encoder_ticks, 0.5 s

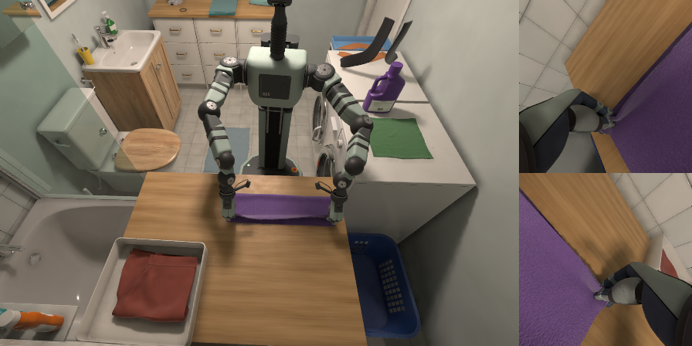R joints 91 11 65 50 49 0 -52, 656 -119 849, -17 -2 -99, 98 11 -17, 0, tips 13 36 105, 18 45 106, 3 43 106, -11 38 102. L joints 72 41 111 64 64 26 -74, 617 302 853, -16 -2 -99, -98 -10 16, 0, tips 10 -37 105, 19 -43 106, 3 -45 106, -11 -39 102. Torso joints 740. Base. Camera 1110 62 1821, -58 -8 -81, -13 99 0
3086,2172,2782,2612,2606,2046,1460,0,13,36,105,18,45,106,3,43,106,-11,38,102,2862,2516,3316,2777,2773,2349,1203,0,10,-37,105,19,-43,106,3,-45,106,-11,-39,102,740,0,0,2048

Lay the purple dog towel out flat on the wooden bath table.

3076,2156,2775,2577,2604,2027,1450,0,20,81,73,15,16,89,5,28,97,-11,38,102,2863,2505,3309,2753,2768,2341,1194,0,20,-81,74,14,-14,88,5,-29,96,-11,-39,102,740,0,0,2048
